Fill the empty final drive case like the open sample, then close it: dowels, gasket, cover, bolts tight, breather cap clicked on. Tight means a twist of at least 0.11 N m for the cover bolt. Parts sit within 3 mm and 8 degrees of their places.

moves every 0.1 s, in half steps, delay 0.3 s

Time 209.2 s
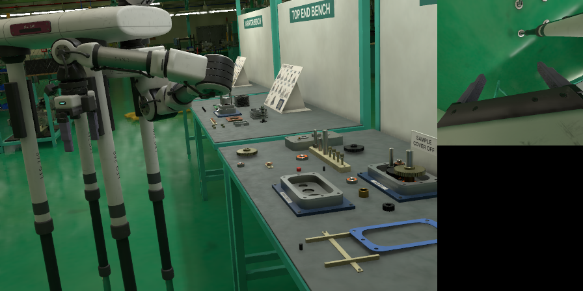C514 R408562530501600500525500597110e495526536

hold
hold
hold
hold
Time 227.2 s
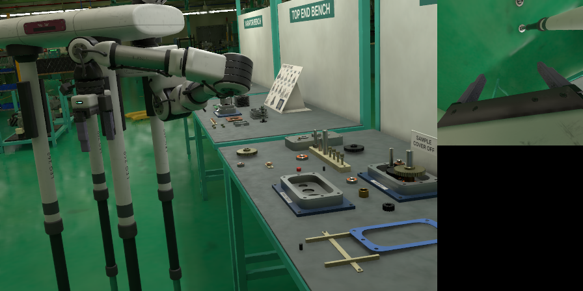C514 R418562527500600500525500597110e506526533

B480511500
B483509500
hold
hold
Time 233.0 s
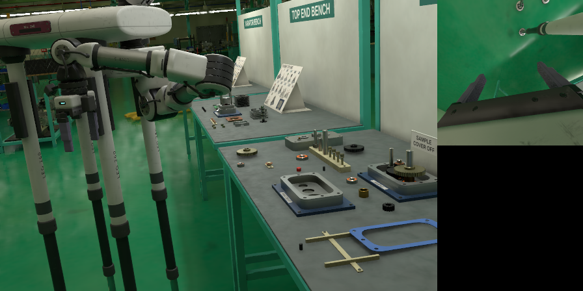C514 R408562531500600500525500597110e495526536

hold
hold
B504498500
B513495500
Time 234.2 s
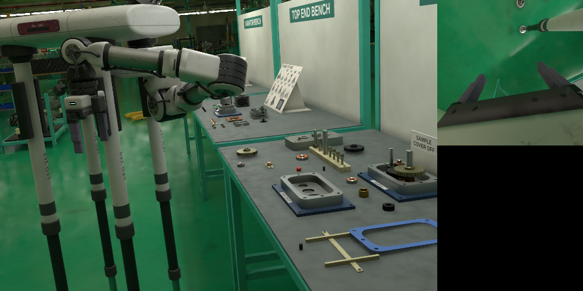C514 R414562526500600500525500597110e502526531

hold
hold
hold
B498501500
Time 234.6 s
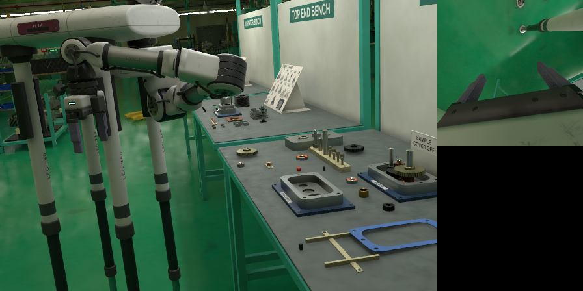C514 R414562526500600500525500597110e502526531

B490504500
B480508500
B477509500
B484506500
hold
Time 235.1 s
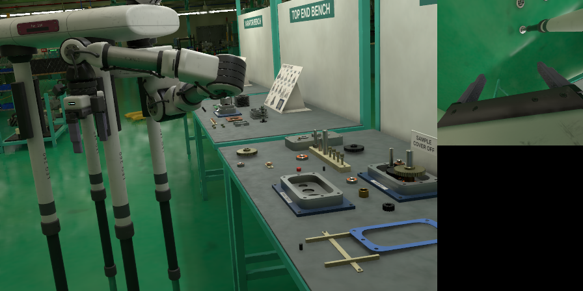C514 R412562527500600500525500597110e498526534

hold
hold
hold
hold
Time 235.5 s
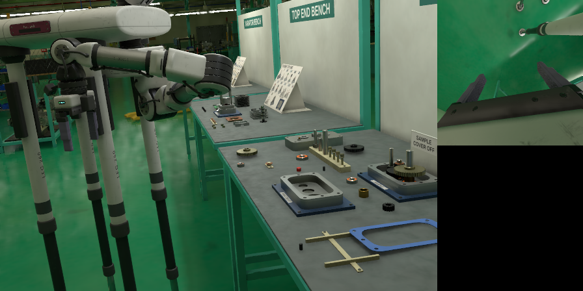C514 R407562532501600500525500597110e494526537

hold
hold
B505498500
B515494500
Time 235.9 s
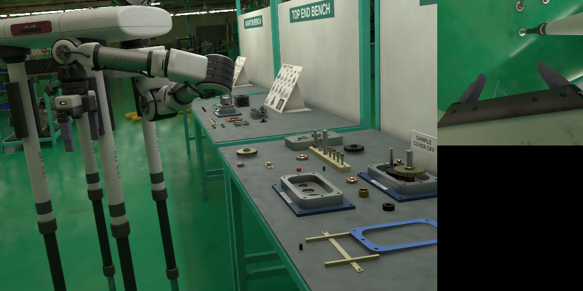C514 R407562531500600500525500597110e495526537

B523491500
B521492500
hold
hold
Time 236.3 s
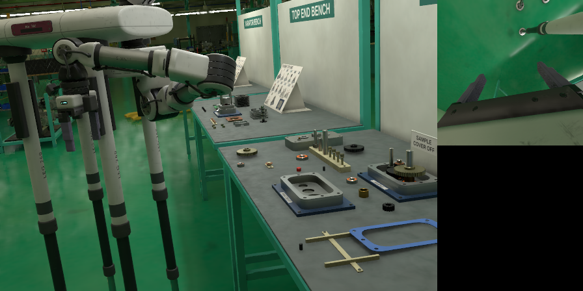C514 R409562530501600500525500597110e497526535

hold
hold
hold
hold
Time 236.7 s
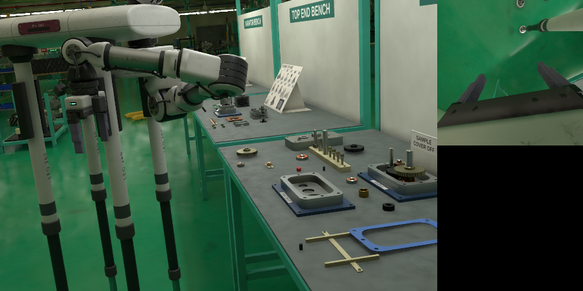C514 R414562526500600500525500597110e501526532

hold
hold
hold
B495502500
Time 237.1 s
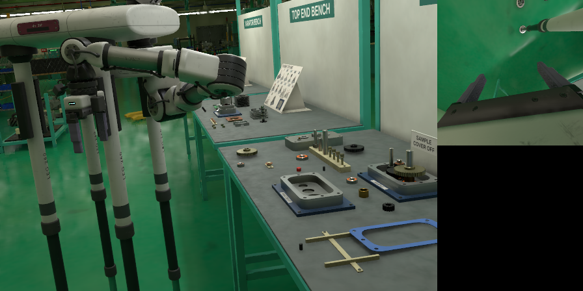C514 R414562526500600500525500597110e501526532

B485506500
B478509500
B480507500
hold
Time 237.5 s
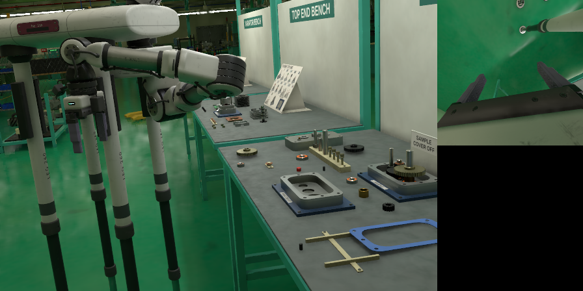C514 R413562527500600500525500597110e501526532

hold
hold
hold
hold
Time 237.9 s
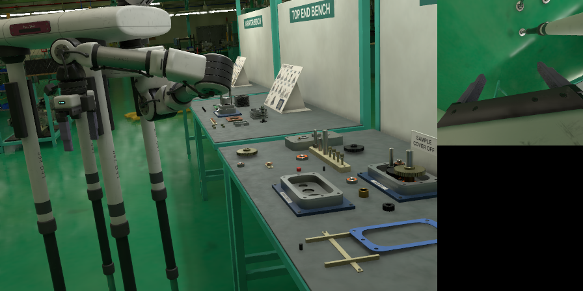C514 R407562531500600500525500597110e494526536

hold
hold
hold
hold
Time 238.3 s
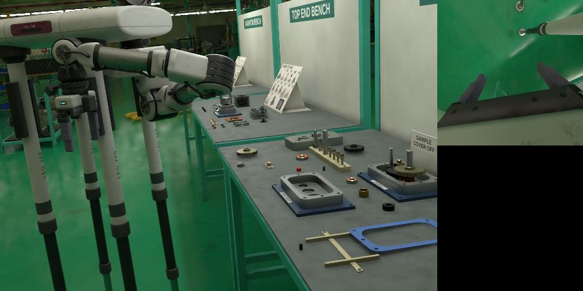C514 R408562531500600500525500597110e495526536

B498504500
B494511500
B490517500
B490517500
B493511500
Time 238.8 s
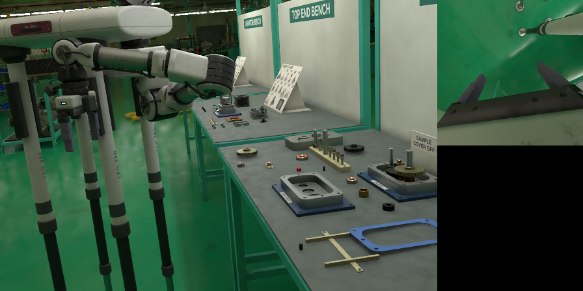C514 R407562531500600500525500597110e495526537

hold
hold
hold
hold
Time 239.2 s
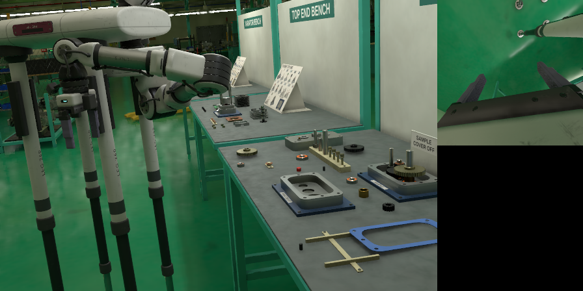C514 R405562539500600500525500597110e493526544

hold
hold
B501499500
B506493500
